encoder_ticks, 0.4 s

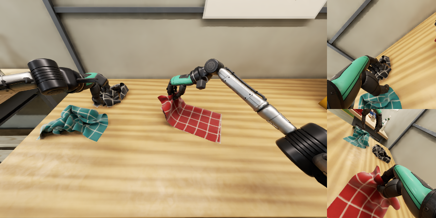R joints 68 30 -49 78 84 -64 -34, 611 -47 928, 8 20 -98, 40 89 21, 0, tips 16 41 123, 21 56 125, 4 55 125, -13 50 122, -27 51 109. L joints 125 71 -118 124 49 -55 68, 547 244 987, 25 0 -97, -97 0 -25, 50, tips 15 -14 124, 21 -79 125, 4 -79 125, -12 -79 121, -28 -82 110. Torso joints 227. Base. Head 0 35. Camera 151 0 1282, 73 0 -68, 0 -100 0
2816,2384,1486,2939,3008,1324,1662,0,16,41,123,21,56,125,4,55,125,-13,50,122,-27,51,109,3470,2859,707,3453,2600,1423,2825,50,15,-14,124,21,-79,125,4,-79,125,-12,-79,121,-28,-82,110,227,0,0,2048,2048,2445

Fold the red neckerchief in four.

2712,2466,1573,3022,3098,1383,1582,0,18,58,116,20,44,121,4,49,123,-13,50,122,-27,51,109,3470,2858,707,3454,2600,1422,2825,50,15,-14,124,21,-80,125,4,-79,125,-12,-80,121,-28,-82,110,227,0,0,2048,2048,2444
